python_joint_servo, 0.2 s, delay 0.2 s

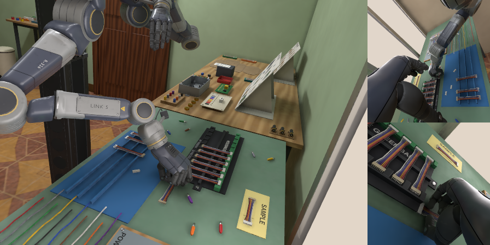R joints 95 54 -123 114 12 -57 57, 397 -291 -4, 1 -1 -100, 98 -19 2, 3, tips 12 34 107, 19 58 108, 6 44 62, -10 42 56, -22 41 51. L joints 41 75 -44 144 97 -82 25, 222 17 319, 6 -25 -97, -23 94 -26, 96, tips 15 12 123, 21 -106 124, 4 -106 125, -13 -107 122, -28 -104 102. Torso joints 583. Base. Camera 474 -884 490, -11 89 -44, 98 18 12
right.servo_j([1.660, 0.948, -2.147, 1.996, 0.204, -0.988, 0.993])
right.gripper.move(0.003)
right.move_thumb(0.012, 0.034, 0.107)
right.move_index(0.019, 0.058, 0.108)
right.move_middle(0.006, 0.044, 0.062)
right.move_ring(-0.010, 0.042, 0.056)
right.move_little(-0.022, 0.041, 0.051)
left.servo_j([0.711, 1.309, -0.761, 2.509, 1.692, -1.429, 0.428])
left.gripper.move(0.096)
left.move_thumb(0.015, 0.012, 0.123)
left.move_index(0.021, -0.106, 0.124)
left.move_middle(0.004, -0.106, 0.125)
left.move_ring(-0.013, -0.107, 0.122)
left.move_little(-0.028, -0.104, 0.102)
torso.move(0.583)
base.move(0.000, 0.000, 0.000)

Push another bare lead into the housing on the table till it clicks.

right.servo_j([1.628, 0.906, -2.152, 1.999, 0.175, -1.018, 1.010])
right.gripper.move(0.000)
right.move_thumb(0.020, 0.054, 0.094)
right.move_index(0.022, 0.039, 0.095)
right.move_little(-0.021, 0.041, 0.051)
left.servo_j([0.720, 1.300, -0.757, 2.508, 1.699, -1.432, 0.416])
